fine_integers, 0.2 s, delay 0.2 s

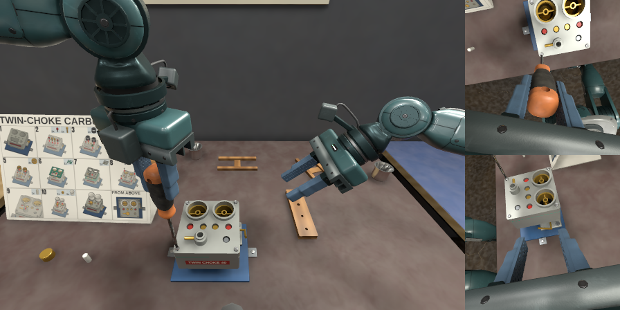R 415 -118 219, 1 72 -70, 100 0 1, 43. L 337 107 296, -1 0 -100, -41 -91 0, 31. Base. Head 0 37. Camera 116 0 520, 80 0 -60, 0 -100 0
41526,-11785,21927,-17503,-17579,-7474,4320,33744,10655,29605,30705,-6594,-89,3070,0,0,0,-17,6461

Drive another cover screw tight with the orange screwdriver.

41521,-11786,21896,-17505,-17578,-7473,4320,33790,10816,29574,30541,7454,-91,0,-9,16,-2,-15,6462
